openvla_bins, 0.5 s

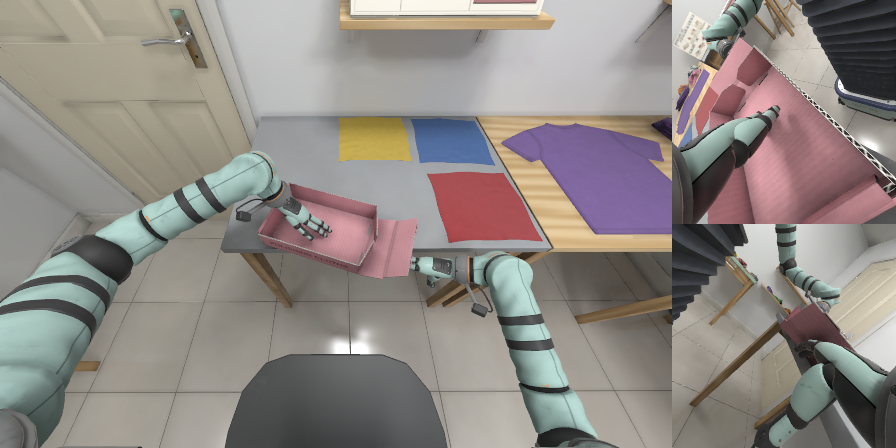R 185 131 579, -40 38 83, -86 -47 -19, 81, tips 13 -32 89, 18 110 89, 3 111 91. L -107 7 603, -19 40 90, -96 -28 -8, 25, tips 46 -87 63, 22 -120 81, 4 -129 85. Base. Head 0 45. Camera 1281, 0 -54 -84

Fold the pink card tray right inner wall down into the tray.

124 115 120 128 130 127 255 128 128 128 128 128 128 128 128 128 128 128 128 128 128 128 31 128 128 128 128 128 128 128 128 128 128 128 128 128 128
